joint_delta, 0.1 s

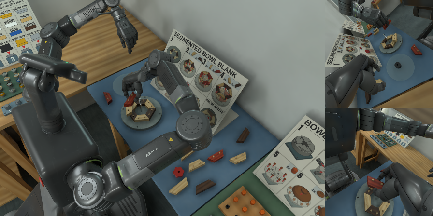R joints 115 13 -93 89 142 -73 -41, 343 76 153, -24 -14 -96, -46 89 -1, 12, tips 15 28 124, 15 64 125, 7 45 63, -10 43 56, -22 41 51. L joints 106 61 -78 76 125 -97 -66, 486 344 164, 0 0 -100, 1 100 0, 22, tips 15 -21 124, 15 -72 125, 6 -44 74, -10 -40 66, -21 -39 60. Torso joints 206. Base. Camera 59 -530 931, 36 50 -79, 80 -59 -1

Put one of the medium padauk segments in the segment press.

R503476504472477541575488t501514496i502487496m500500500r500500500l500500500 L502500501501500498502499t500500500i500500500m500500500r500500499l500500500 T499 B500500500
